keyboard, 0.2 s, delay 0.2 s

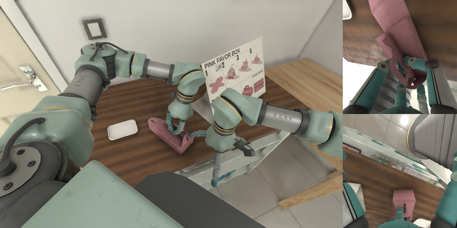R 157 513 256, 4 100 -4, -96 3 -29, 142, tips 0 -108 127, 95 55 129, -95 54 129. L 11 522 362, -22 95 -24, 64 33 69, 4, tips 0 17 142, 5 4 147, -5 4 147. Base. Head 33 49. Camera 591, 0 75 66, 100 0 0

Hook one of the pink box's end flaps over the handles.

L> s2 i1 l1 z25
